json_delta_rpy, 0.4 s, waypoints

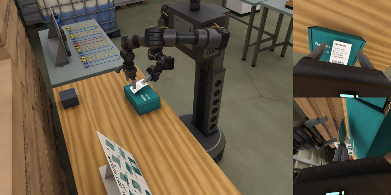R 414 -29 139, 91 40 -13, -14 0 -99, 0. L 515 -27 169, 0 0 -100, -2 -100 0, 96. Base. Camera 1002 1252 1117, -33 -71 -62, -88 47 -7

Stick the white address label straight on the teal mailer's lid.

{"right": {"position": {"x": -2.8, "y": 3.4, "z": -29.2}}, "left": {"position": {"x": -18.4, "y": 0.1, "z": -57.4}, "rotation": {"roll": -0.1, "pitch": 0.4, "yaw": 0.3}, "grip": 0.33}, "base": {"forward": -0.8, "left": 0.0, "turn_left": 0.0}}
